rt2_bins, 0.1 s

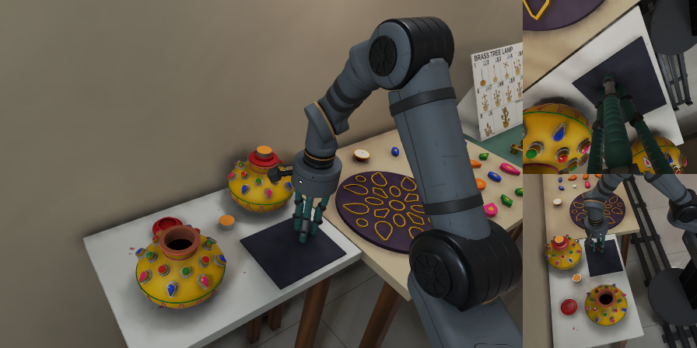R 534 -148 783, 0 0 -100, -99 -17 0, 30. Base. Camera 69 353 1426, 64 -49 -59, -56 -82 7

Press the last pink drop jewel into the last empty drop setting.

0 128 128 128 128 128 128 255 128 128 128
